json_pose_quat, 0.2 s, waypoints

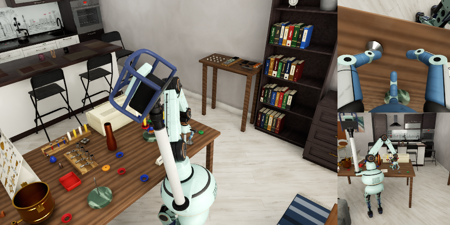R -6 -442 72, 0 -1 -100, 77 64 -1, 62, tips 0 -39 141, 34 19 141, -34 19 141. Base. Camera -315 1020 1230, 24 -82 -52, -97 -25 -6
{"arm": {"position": [-0.006, -0.442, 0.072], "rotation": [0.000, 0.424, 0.906, -0.005], "gripper": 0.062, "thumb": [0.000, -0.039, 0.141], "index": [0.034, 0.019, 0.141], "middle": [-0.034, 0.019, 0.141]}, "base": [0.000, 0.000, 0.000]}

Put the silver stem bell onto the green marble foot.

{"arm": {"position": [-0.020, -0.476, 0.057], "index": [0.034, 0.020, 0.141], "middle": [-0.034, 0.020, 0.141]}, "base": [0.000, 0.000, 0.001]}
